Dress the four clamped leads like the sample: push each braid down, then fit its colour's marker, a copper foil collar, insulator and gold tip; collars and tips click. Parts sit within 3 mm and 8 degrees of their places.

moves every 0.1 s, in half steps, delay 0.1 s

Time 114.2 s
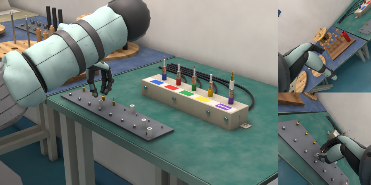C523 R470623551500600500570500572017t513525604i520554606m505554605e493553475 L371565608500600500425500434081t513510603i518411604m503410605e304571574

hold
R501512496
R500528498
R500528498
R500520498
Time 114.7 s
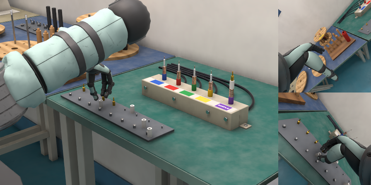C523 R470626551500600500570500572017t513525604i520554606m505554605e493555476 L371565608500600500425500434081t513510603i518411604m503410605e304571574

hold
R499500496
hold
hold
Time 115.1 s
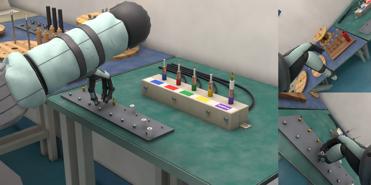C523 R470629551500600500570500572017t513525604i520554606m505554605e493557477 L371565608500600500425500434081t513510603i518411604m503410605e304571574

Rt500502500i500496500m500497500
Rt500504500i500494500m500495500
Rm500495500
Rt500504500i500494500m500494500
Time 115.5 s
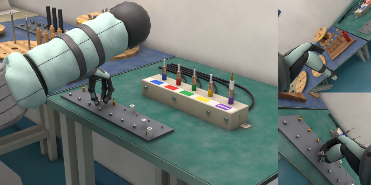C523 R470630551500600500570500572011t513527604i520550606m505551606e493557477 L371565608500600500425500434081t513510603i518411604m503410605e304571574

Rt500504500i500494500m500494500
Rt500502500i500494499m500494499
Rt500502499i500498499m500499499
Rt501507497i499498498m500498498
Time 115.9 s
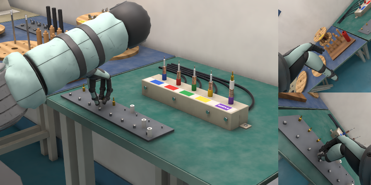C523 R470629551500600500570500572005t513528605i520545606m505546606e493557477 L371565608500600500425500434081t513510603i518411604m503410605e304571574

Rt501509497
Ri499497499m500497499
R500492498i499496499
R500472498i499495499
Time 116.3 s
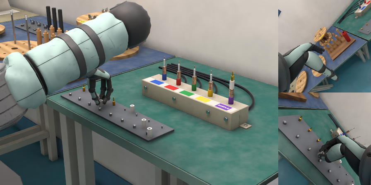C523 R470629551500600500570500572005t513530604i520547606m505547606e493557477 L371565608500600500425500434081t513510603i518411604m503410605e304571574

R504446499m500496498
R515422505500502500500
R530408512500504500500
R549412522502504500500
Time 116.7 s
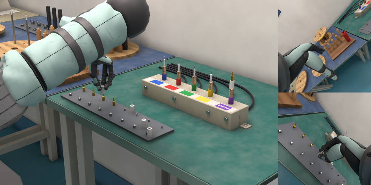C523 R473616553500600500570500571004t513529604i520546606m506547605e492551474 L371565608500600500425500434081t513510603i518411604m503410605e304571574

R566424529500504500500
R578440536500504500500
R586456542500506500500
R589468544
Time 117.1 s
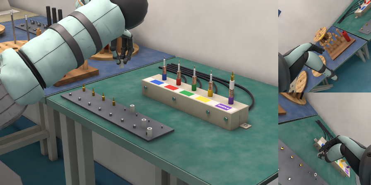C523 R488601560499600499573501569004t513529604i520546606m506546605e492546472 L371565608500600500425500434081t513510603i518411604m503410605e304571574

R591480547502504498500
R590490549502506498500
R584498547
R566504538
